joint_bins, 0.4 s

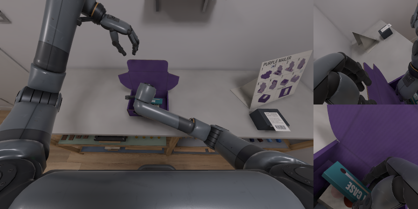R joints 34 14 -58 103 0 -94 69, 524 53 886, 2 -2 -100, 100 -4 2, 33, tips 22 28 126, 26 78 127, 6 77 129, -16 85 121. L joints 57 43 -13 95 97 -97 -31, 581 124 1161, 2 -13 -99, -9 99 -13, 26, tips 17 -25 123, 25 -68 124, 6 -68 125, -15 -69 121. Torso joints 662. Base. Head 0 55. Camera 123 0 1406, 57 0 -82, 0 -100 0

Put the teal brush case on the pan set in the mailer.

124 131 120 117 124 144 135 48 128 128 128 128 128 128 128 128 128 128 128 128 128 128 128 128 128 128 128 71 128 128 128 128 128 128 128 128 128 128 128 128 128 128 128 128 128 128
